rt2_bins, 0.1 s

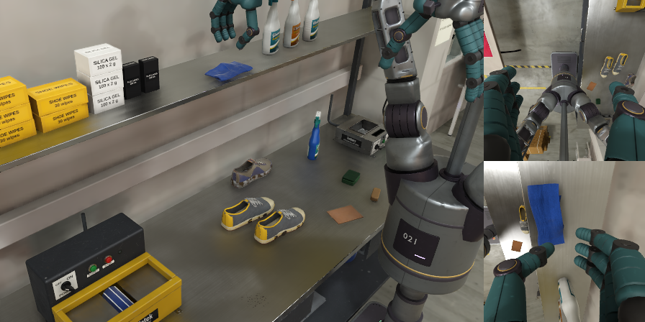R 308 -800 819, 0 -21 -98, 1 -98 21, 46, tips 0 -37 232, 37 37 234, 0 37 234, -37 37 234. L 452 -3 959, 0 0 -100, 0 -100 0, 202, tips 0 120 232, 37 -117 234, 0 -117 234, -37 -117 234. Camera 1593 406 1373, -64 -56 -53, -68 73 5

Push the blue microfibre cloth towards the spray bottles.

0 135 127 126 135 128 130 201 128 127 128 128 130 128 128 130 128 128 130 128 129 128 128 128 128 128 0 128 128 128 128 128 128 128 128 128 128 128 128
